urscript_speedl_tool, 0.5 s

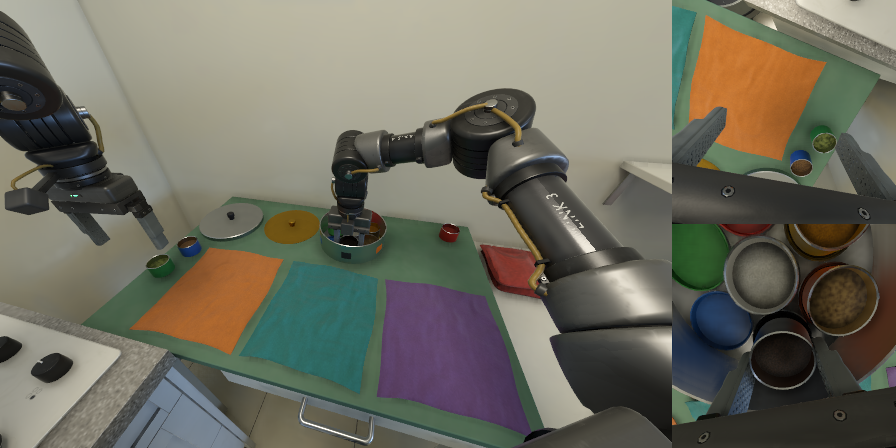R 37 450 486, 0 100 1, 97 0 -23, 56. L -381 273 312, 0 100 0, -100 0 9, 110. Base. Head -14 37. Camera 1334, 0 61 80, 100 0 0

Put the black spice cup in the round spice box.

speedl(in_tool([0.001, -0.001, 0.014, 0.00, -0.02, 0.00]), a=5) # right
rq_move(131) # right
speedl(in_tool([0.000, 0.000, 0.000, 0.00, 0.00, 0.00]), a=5) # left
rq_move(0) # left
set_base([0.000, 0.000, 0.000])
set_head([0.00, 0.00])
